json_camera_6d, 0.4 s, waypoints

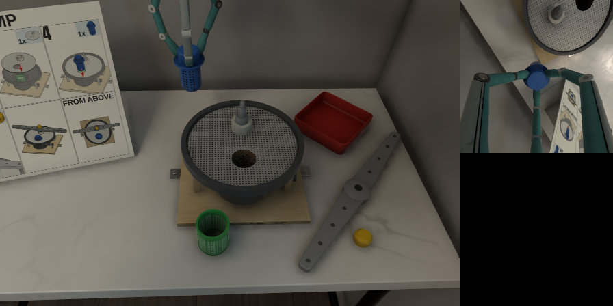R -77 -186 648, -1 67 74, -80 44 -41, 33, tips 0 -22 198, 20 12 199, -19 12 199. Base. Camera 560, 1 -66 -75
{"arm": {"position": [-0.077, -0.186, 0.648], "rotation": [0.595, 0.603, -0.532, -0.804, 0.435, -0.406], "gripper": 0.033, "thumb": [0.000, -0.022, 0.198], "index": [0.020, 0.012, 0.199], "middle": [-0.019, 0.012, 0.199]}, "base": [0.000, 0.000, 0.000]}

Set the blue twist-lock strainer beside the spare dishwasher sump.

{"arm": {"position": [-0.063, -0.158, 0.741], "rotation": [0.321, 0.714, -0.623, -0.947, 0.234, -0.220], "gripper": 0.019, "thumb": [0.000, 0.007, 0.187], "index": [-0.019, -0.012, 0.179], "middle": [0.020, -0.009, 0.180]}, "base": [0.000, 0.000, 0.000]}
